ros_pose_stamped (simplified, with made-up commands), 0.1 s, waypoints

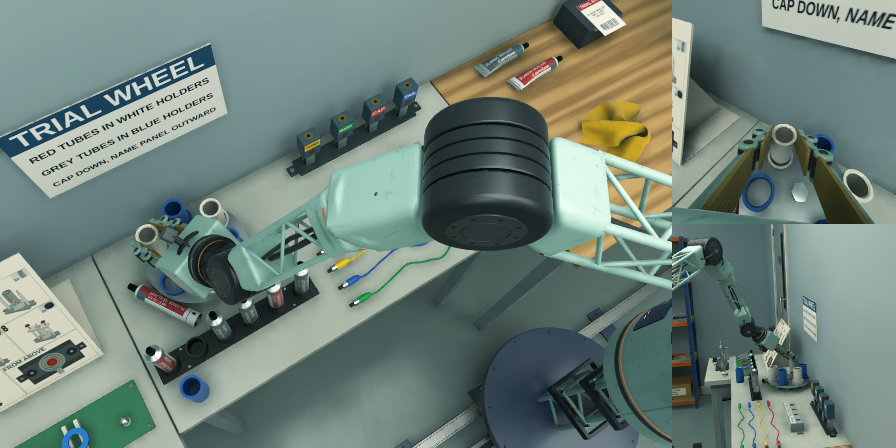R 801 809 1017, 70 33 -64, 42 -91 -1, 43. Base. Camera 263 751 2099, 31 -24 -92, -53 -85 4
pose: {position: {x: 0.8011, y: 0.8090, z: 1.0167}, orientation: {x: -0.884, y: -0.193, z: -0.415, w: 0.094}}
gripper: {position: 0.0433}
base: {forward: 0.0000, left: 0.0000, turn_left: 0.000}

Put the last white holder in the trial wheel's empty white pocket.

pose: {position: {x: 0.8010, y: 0.8088, z: 1.0054}, orientation: {x: -0.884, y: -0.193, z: -0.415, w: 0.094}}
gripper: {position: 0.0397}
base: {forward: -0.0001, left: -0.0003, turn_left: 0.000}
